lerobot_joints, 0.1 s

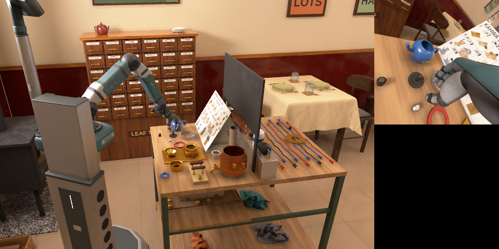R joints 25 51 103 -10 0, 599 -239 80, -1 0 -100, 90 -43 -1, 29, tips 15 24 125, 21 69 126, 4 69 126. Torso joints 703. Base. Camera -1069 -942 974, 85 31 -43, 33 -94 -1
{"j1.pos": 25.4, "j2.pos": 51.0, "j3.pos": 102.8, "j4.pos": -10.4, "j5.pos": -0.3, "grip.pos": 31, "thumb_x.pos": 15.0, "thumb_y.pos": 24.3, "thumb_z.pos": 124.5, "index_x.pos": 21.1, "index_y.pos": 68.6, "index_z.pos": 125.5, "middle_x.pos": 4.1, "middle_y.pos": 68.9, "middle_z.pos": 125.5, "t1.pos": 702.8, "forward.pos": 0.0, "left.pos": 0.0, "turn_left.pos": 0.0}

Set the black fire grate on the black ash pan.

{"j1.pos": 23.0, "j2.pos": 53.8, "j3.pos": 97.1, "j4.pos": -8.2, "j5.pos": -0.3, "grip.pos": 31, "thumb_x.pos": 15.0, "thumb_y.pos": 24.3, "thumb_z.pos": 124.7, "index_x.pos": 21.1, "index_y.pos": 68.8, "index_z.pos": 125.7, "middle_x.pos": 4.0, "middle_y.pos": 68.8, "middle_z.pos": 125.7, "t1.pos": 702.8, "forward.pos": 0.0, "left.pos": 0.0, "turn_left.pos": 0.0}
